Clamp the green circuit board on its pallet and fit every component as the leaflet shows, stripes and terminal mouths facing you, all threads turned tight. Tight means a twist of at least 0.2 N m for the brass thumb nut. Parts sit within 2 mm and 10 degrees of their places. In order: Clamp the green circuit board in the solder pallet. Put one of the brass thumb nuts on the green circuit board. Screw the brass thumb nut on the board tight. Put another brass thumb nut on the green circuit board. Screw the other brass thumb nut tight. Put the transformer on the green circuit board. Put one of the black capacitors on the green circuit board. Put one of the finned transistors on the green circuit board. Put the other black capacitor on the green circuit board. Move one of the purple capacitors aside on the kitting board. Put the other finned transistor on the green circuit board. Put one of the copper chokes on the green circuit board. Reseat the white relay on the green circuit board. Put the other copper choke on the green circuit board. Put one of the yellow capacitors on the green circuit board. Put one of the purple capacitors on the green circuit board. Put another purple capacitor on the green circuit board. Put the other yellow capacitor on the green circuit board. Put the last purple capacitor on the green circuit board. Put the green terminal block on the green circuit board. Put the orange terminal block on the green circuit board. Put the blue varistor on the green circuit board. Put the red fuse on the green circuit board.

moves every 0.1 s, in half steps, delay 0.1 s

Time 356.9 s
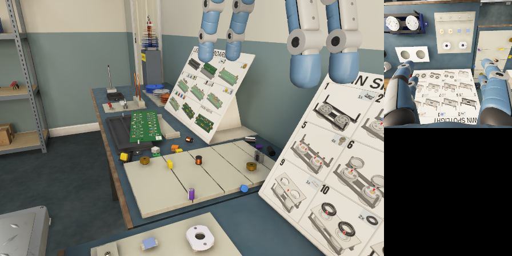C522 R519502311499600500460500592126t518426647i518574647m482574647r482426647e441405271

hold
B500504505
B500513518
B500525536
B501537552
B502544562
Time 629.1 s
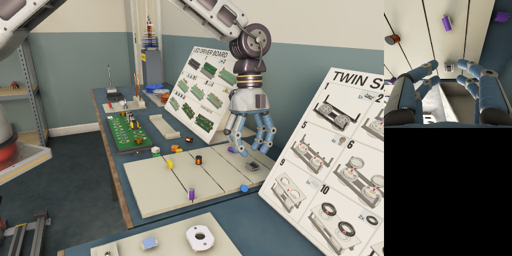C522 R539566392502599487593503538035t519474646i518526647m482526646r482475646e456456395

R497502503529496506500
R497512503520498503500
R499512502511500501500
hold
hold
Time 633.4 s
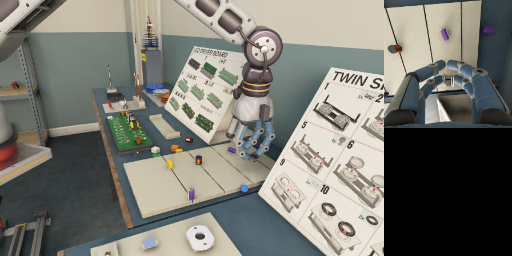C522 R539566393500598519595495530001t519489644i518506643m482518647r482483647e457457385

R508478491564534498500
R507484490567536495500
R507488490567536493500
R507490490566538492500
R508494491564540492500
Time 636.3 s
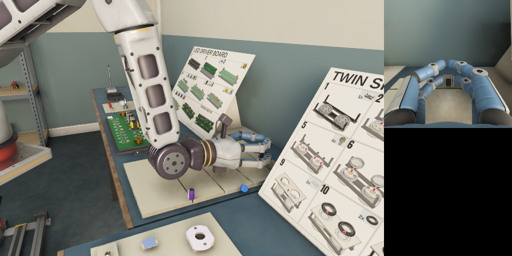C522 R547566393591511540540500408001t519489644i518506643m482518647r482483647e463469372

R502508501
R502506501
R500506500
R498508501
R498510501
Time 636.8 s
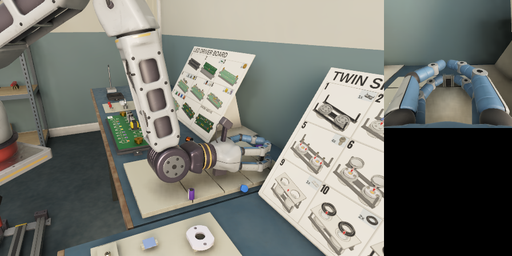C522 R548568393591511540540501408001t519489644i518506643m482518647r482483647e464471372

R500500500
hold
hold
hold
hold
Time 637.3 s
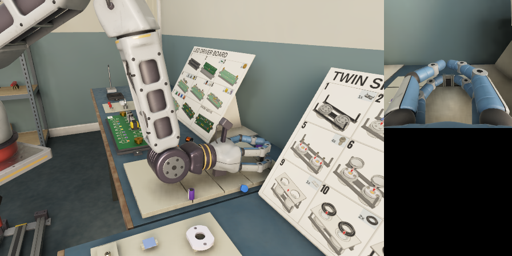C522 R548568393591511540540501408001t519489644i518506643m482518647r482483647e464471372

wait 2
Rt500498500i500504500m500493497r500507497
Rt500492501i500511502m500500499r500500499
Rt500488502i500517503m500505500r500494500
Ri500514503m500506500r500494500
Rr500494500
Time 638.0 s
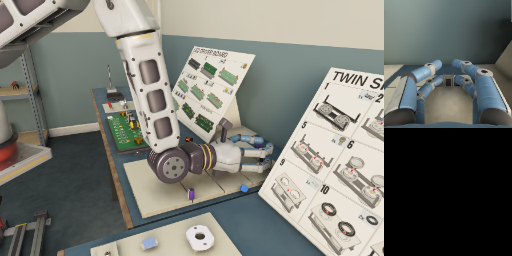C522 R548568393591511540540501408026t519478646i518520646m482522646r482478646e464471372

Rr500497500
Rr500499500
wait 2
Rm500499500
R500498500
R500492500
R500486500
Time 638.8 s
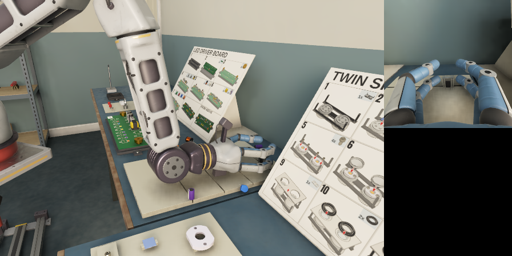C522 R548567393591511540540501408031t519476646i518523647m482524646r482476646e463470372

R500476500
R500472500
R500478500
hold
hold
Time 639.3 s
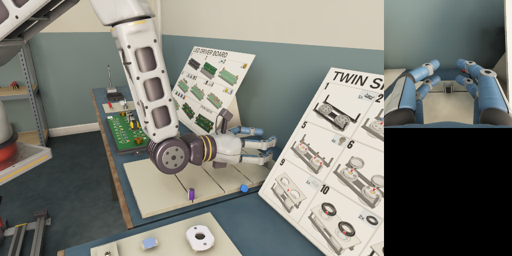C522 R548563393591511540540501408031t519476646i518523647m482524646r482476646e461466373

hold
R480496504501496502500t500503500i500497500m500497500r500503500
R465492508503490503500t500501500m500498500r500502500
R466492505504474507500t500505499i500492498m500493498r500508498
R480496502503456512500t500502500i500498500m500498500r500502500
R486494494496444514500i500497500m500498500r500502500
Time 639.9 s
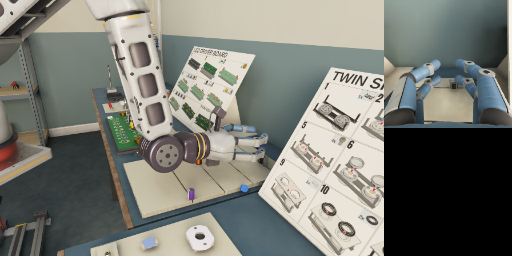C522 R542561394587512548548504412025t519479646i518520646m482521646r482479646e459464370

R490496493486440516500t500504499i500493498m500494499r500506499
R491496490473438516500t500500501i500502501m500501501r500500501
R495496489463438517500t500499501i500504501
R499496490452442516500t500498501i500505501
R504498491444448514500
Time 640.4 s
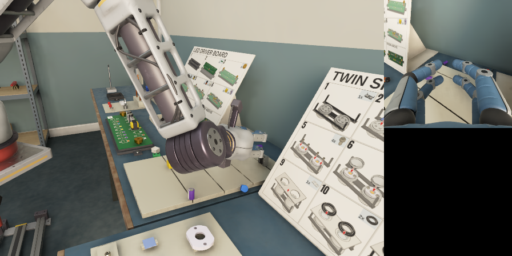C522 R538561393544537582588501452022t519481647i518519647m482519647r482481647e455462361

R507496494439452511500r500499500
R509496495434458510500
R512496497429462508500
R515494500429464506500
R513494502428468502500
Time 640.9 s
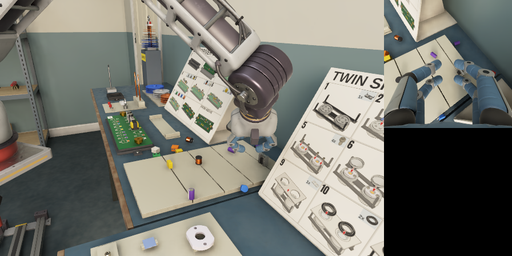C522 R539561391511578561599494489024t519480647i518520646m482520647r482480647e456459370

R514494504427470498500
R513496509426470496500
R512500511426472494500
R512500511431472493500
R511504509439472490500
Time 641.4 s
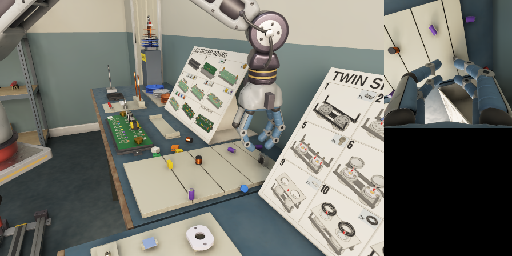C522 R543560391506600496597495524024t519480647i518520646m482520647r482480647e455455393

R512510507452476491500
R516516504464482491500
R520522498480490495500
R522524496492496500500
R515516496
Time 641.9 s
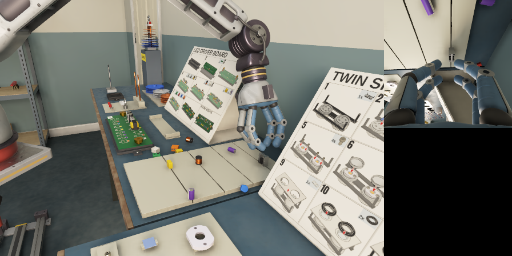C522 R549563391515593466592499540024t519480647i518520646m482520647r482480647e458459401

hold
hold
hold
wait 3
R500510500500502500500
R501520498498504501500
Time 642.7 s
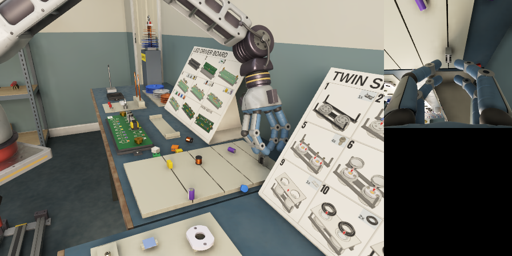C522 R550565390515593466592500540024t519480647i518520646m482520647r482480647e459461401

R501526498
R500524500
R500520500
R500514500
R500508500
